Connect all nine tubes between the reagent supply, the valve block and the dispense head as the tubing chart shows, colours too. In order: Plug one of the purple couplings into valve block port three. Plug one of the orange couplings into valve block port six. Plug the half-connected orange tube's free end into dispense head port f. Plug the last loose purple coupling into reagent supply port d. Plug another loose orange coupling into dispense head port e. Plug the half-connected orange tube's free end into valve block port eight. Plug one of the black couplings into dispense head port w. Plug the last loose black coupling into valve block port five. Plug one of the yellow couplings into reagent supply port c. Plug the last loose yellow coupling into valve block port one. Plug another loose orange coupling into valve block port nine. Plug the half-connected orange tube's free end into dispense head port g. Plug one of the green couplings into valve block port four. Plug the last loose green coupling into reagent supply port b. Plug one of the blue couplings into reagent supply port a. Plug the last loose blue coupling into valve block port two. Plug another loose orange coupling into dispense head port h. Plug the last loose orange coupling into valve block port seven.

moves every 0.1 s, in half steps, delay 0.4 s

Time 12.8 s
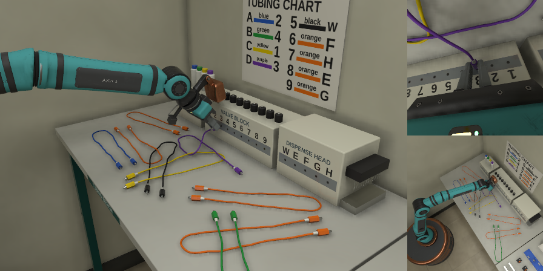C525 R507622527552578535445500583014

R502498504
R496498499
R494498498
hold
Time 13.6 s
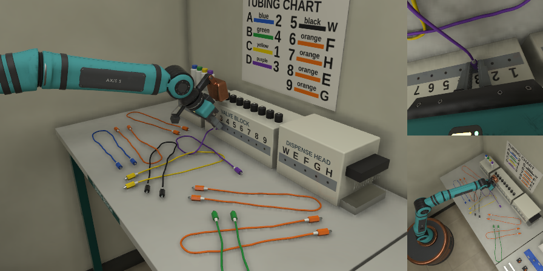C525 R509622528552578535445500583013

hold
hold
R491490496
R479476488
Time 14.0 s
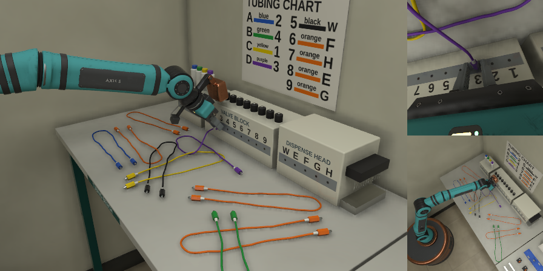C525 R509622528553577535445500583024

R461454476
R439434462
R418420450499500502500
R398418444498500503500
R382422439497500505500
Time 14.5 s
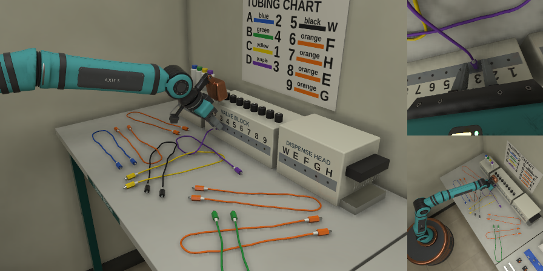C525 R508621528553577535445500583027

R370428435496500507500
R364432434494500508500
R362434433493500510500
R361434432493500510500
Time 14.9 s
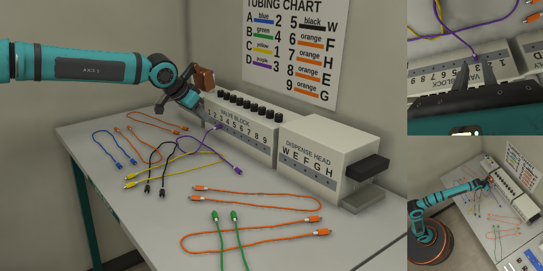C525 R496609520552578535445500583027

R361434432493500510500
R364434434494500508500
R369438437496500507500
R388448445497500505500
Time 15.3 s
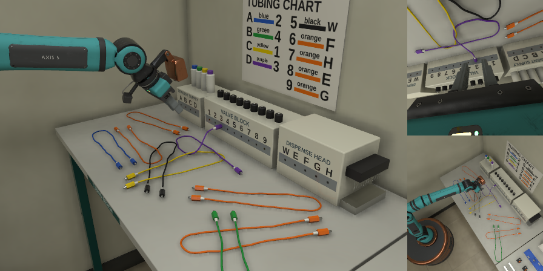C525 R477599511550580533445499583027

R411458458
R441472470
hold
hold
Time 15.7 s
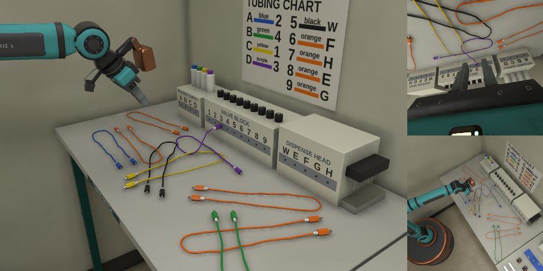C525 R452587498546584531445499584027

hold
hold
R506504516500510500500
R518512534498522499500
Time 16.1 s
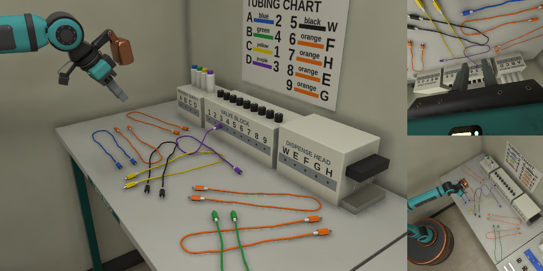C525 R440582493545584530445500584027

R535526563499542497500
R551538586500558496500
R561546608501570494500
R567552618501578492500
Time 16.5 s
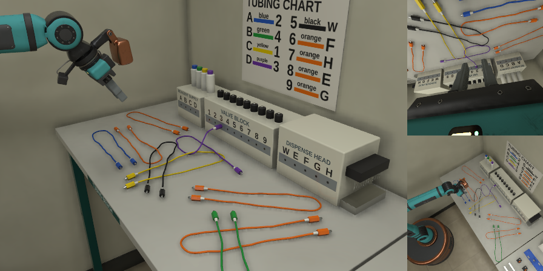C525 R440582493545584529446499584027

R569554622500580492500
R568554623499582492500
R568552621498582492500
R566552620497580490500
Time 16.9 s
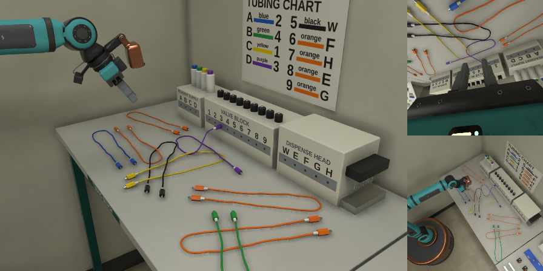C525 R448588505552584515472500596027

R565558616499576492500
R563564614498570492500
R557580604498556495500
R549594590498538497500
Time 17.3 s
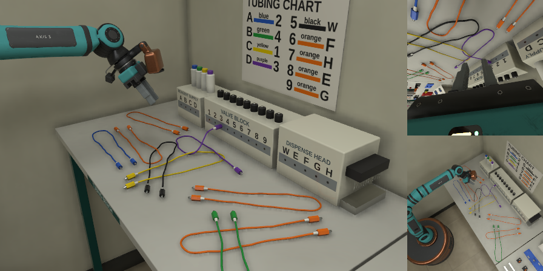C525 R460597526556582488519501598027

R536590567499522498500
R525574546
R514546524
R506524511
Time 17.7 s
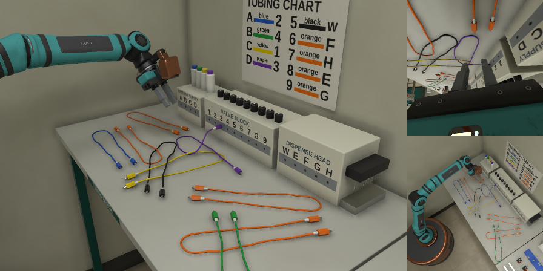C525 R469606543551580467553501585027

hold
hold
hold
hold
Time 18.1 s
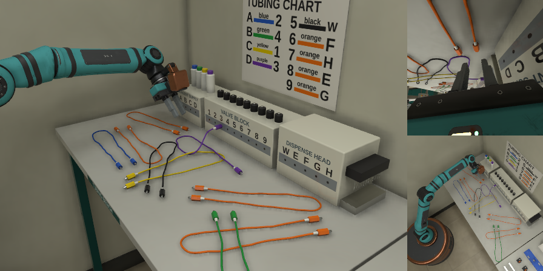C525 R476622555547579460564501577027

hold
hold
R502498496
hold
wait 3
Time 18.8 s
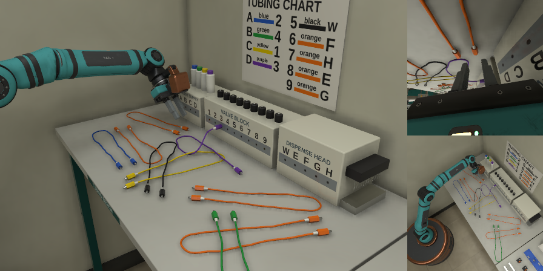C525 R476623556547579460564501577027

R505506496495502494500
R509518492490504488500
R512534493486506483500
R512542492486506483500
R509542495491506487500
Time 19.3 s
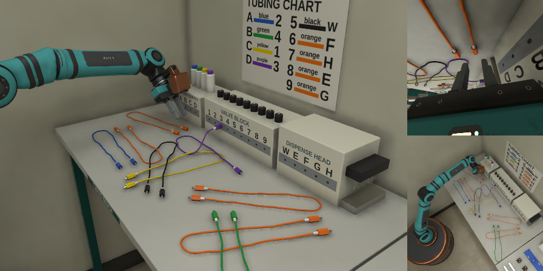C525 R476623555547579460564501577027

R504536496
R500524497
R499510499500500500473
R499502499
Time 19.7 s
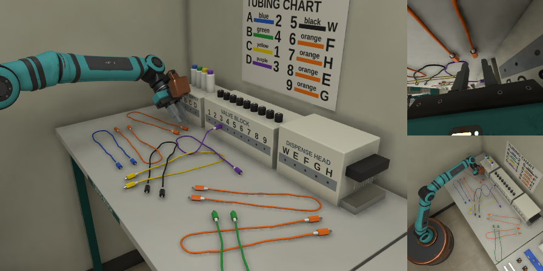C525 R478628554551572454566501575027

hold
hold
R499494499
R499480499
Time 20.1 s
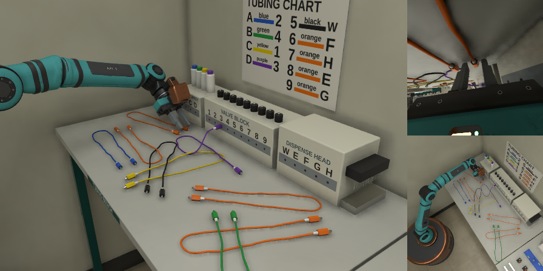C525 R479633554553570452568500574026

R499458499
R499426496500498500500
R498402489500494500500
R495396462499482499500
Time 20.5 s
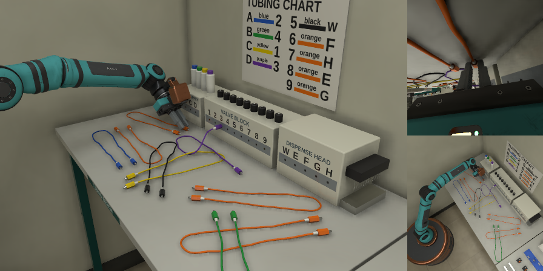C525 R479633554553570452567500574013

R493402434500466497500
R495420402502448499500
R499438380502434499500
R515458372500424500500
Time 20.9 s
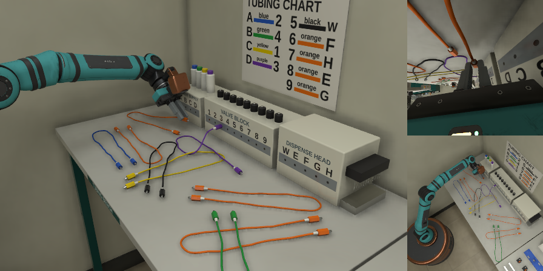C525 R479621553554570453566500575013

R530472374500418500500
R546484384500418500500
R554492396502422500500
R557496408502430500500
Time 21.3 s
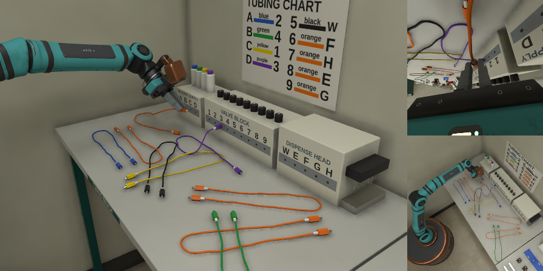C525 R479609537566569470541500591013

R557500417502440498500
R555502427502446498500
R559504429502450498500
R570512429501454498500
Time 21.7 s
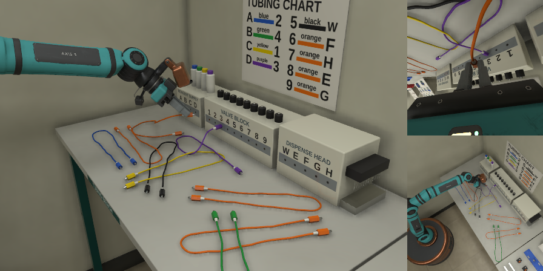C525 R486606519571570502496501600013

R581522430501456498500
R586540449501462498500
R586556473501472498500
R573562497501482498500
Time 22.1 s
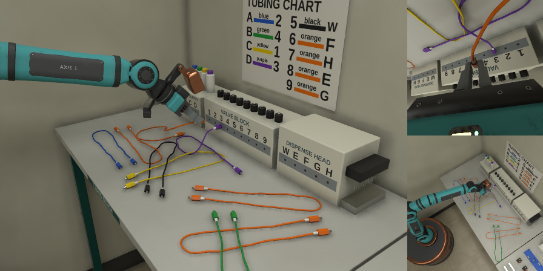C525 R496607506567570525465500594013

R552554511
R528534511
hold
hold
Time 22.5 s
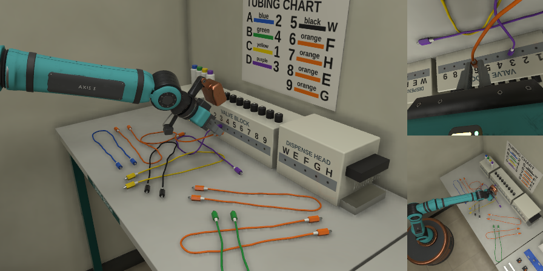C525 R510615499561570538447500585013

hold
hold
hold
hold
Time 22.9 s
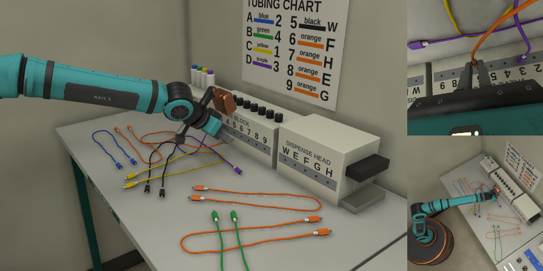C525 R516621500560569540445500583013

R496496502
hold
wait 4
R510496507497500501500
R522494514
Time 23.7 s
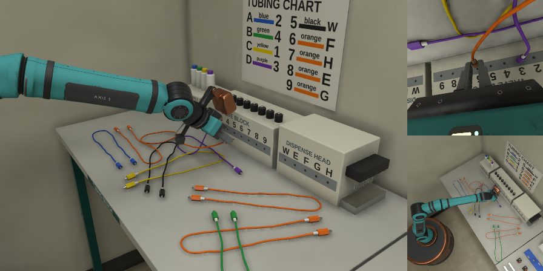C525 R516621500560569540445500583013

R530496520
R529498522499500502500
R527496521
R524494518
R522496514
R517498514
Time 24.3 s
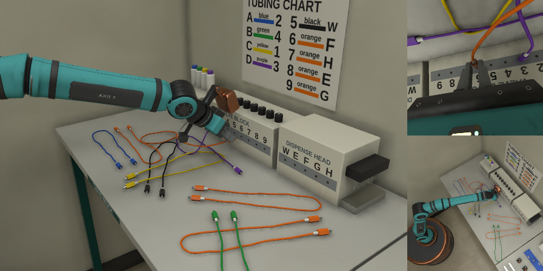C525 R519621502560570539445500583013

R514498512
hold
R501498503
R494498498
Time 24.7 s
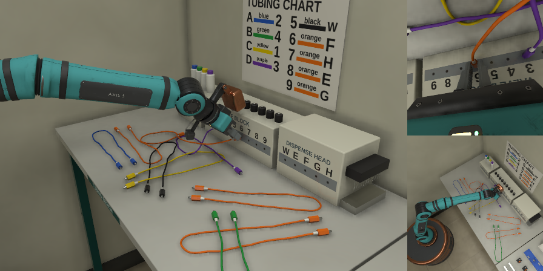C525 R523621505559571539445500583013

hold
hold
R494496498
hold
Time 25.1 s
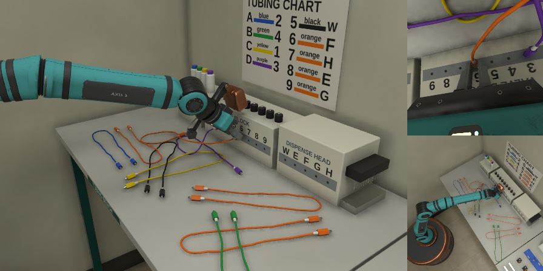C525 R524621506558571539445500583013

hold
R494496498500500500515
R494496498500500500514
hold
hold
